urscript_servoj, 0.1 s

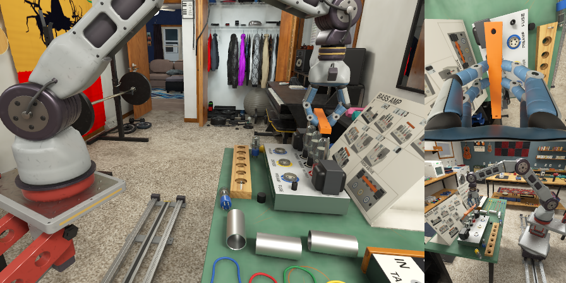R joints 56 41 68 0 69 -157, 675 -564 225, 2 -2 -100, -19 98 -3, 17, tips 18 -17 146, 18 16 146, -18 17 146, -18 -17 146. Torso joints 385. Camera -29 -609 391, 83 44 -34, 47 -88 1
servoj([0.9728, 0.7106, 1.1905, 0.0002, 1.2123, -2.7339])
rq_move(220)
set_thumb([0.018, -0.017, 0.146])
set_index([0.018, 0.016, 0.146])
set_middle([-0.018, 0.017, 0.146])
set_ring([-0.018, -0.017, 0.146])
set_torso([0.385])

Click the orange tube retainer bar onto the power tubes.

servoj([0.9232, 0.8015, 1.0480, 0.0015, 1.3030, -2.8329])
rq_move(250)
set_thumb([0.018, 0.008, 0.133])
set_index([0.018, -0.021, 0.124])
set_middle([-0.018, -0.020, 0.124])
set_ring([-0.018, 0.021, 0.123])
